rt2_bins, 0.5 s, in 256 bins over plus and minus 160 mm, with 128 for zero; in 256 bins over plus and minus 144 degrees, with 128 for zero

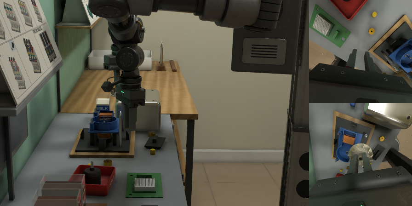R 512 -39 952, 0 0 -100, -74 -67 0, 14. L 427 178 894, 0 0 -100, 63 -78 0, 24. Base. Camera 101 1509 1333, 18 -95 -26, -98 -19 2

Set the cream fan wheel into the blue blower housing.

0 149 162 112 128 128 128 237 87 187 79 128 128 110 199 128 128 128
